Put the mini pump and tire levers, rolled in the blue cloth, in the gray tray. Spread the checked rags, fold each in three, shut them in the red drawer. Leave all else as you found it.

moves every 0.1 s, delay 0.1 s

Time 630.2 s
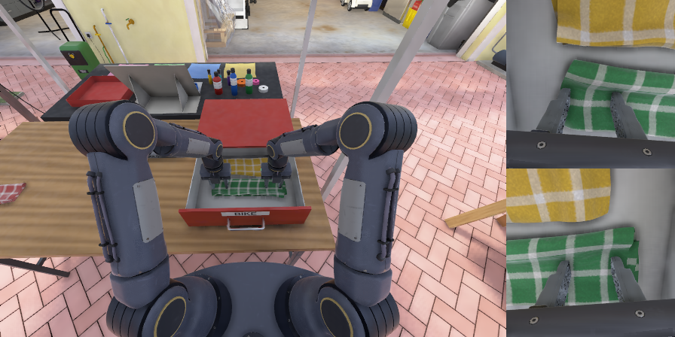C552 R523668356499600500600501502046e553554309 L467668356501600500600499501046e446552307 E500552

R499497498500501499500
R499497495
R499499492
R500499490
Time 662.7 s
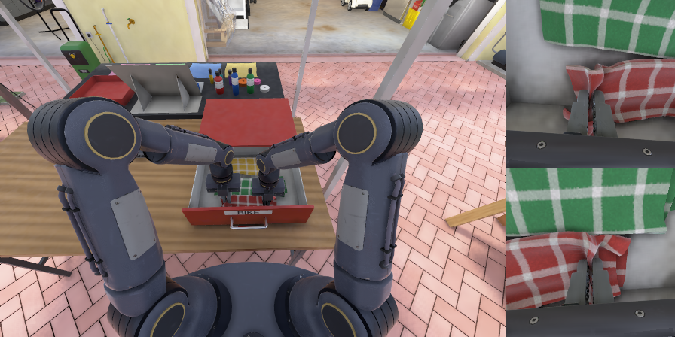C552 R515667334499599488600501502004e548549303 L477658333501599487600499501005e447543295 E500552

R500501499
R500501499500501501500
hold
R500501499500500501500
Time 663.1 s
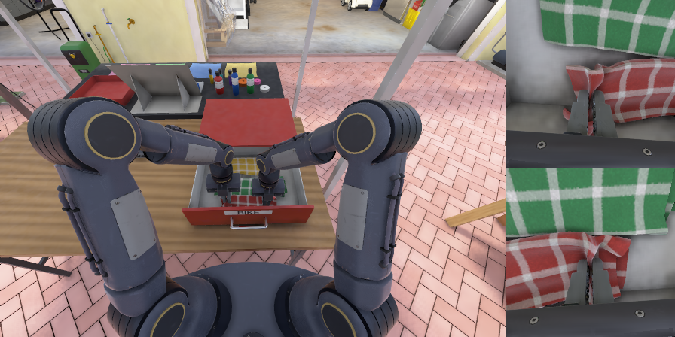C552 R515667334498599488600502501004e548549303 L477658333501599487600499501005e447543295 E500552

R500501499500500501506
R502501499500500500500
R503500499500500500510
R503500499
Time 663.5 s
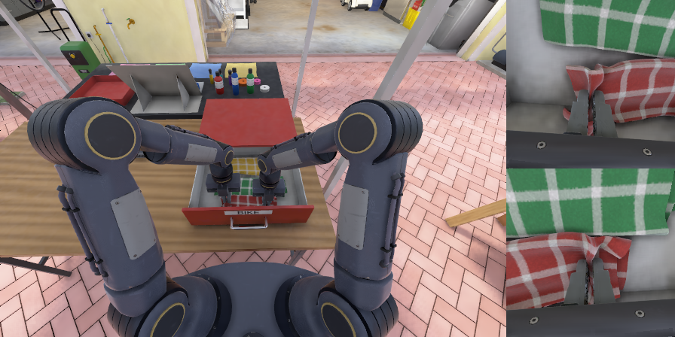C552 R515668334498599488600502501012e549549303 L477658333501599487600499501005e447543295 E500552

R503499499501500500504
R503499499
R503500500500500500505
R503501500
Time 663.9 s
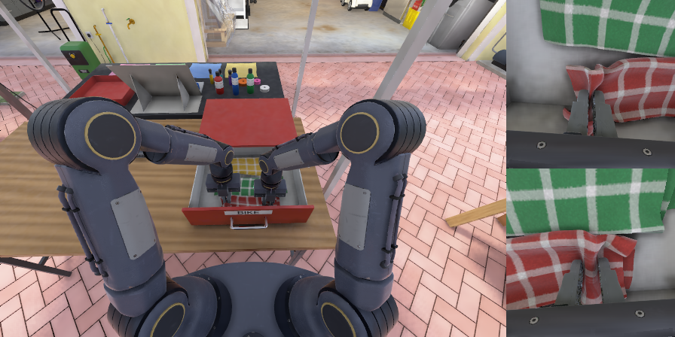C552 R516668333498599488600502501018e550549303 L477658333501599487600499501005e447543295 E500552

R503501500500500500504
R503501499
R504501499500500500505
R504501499
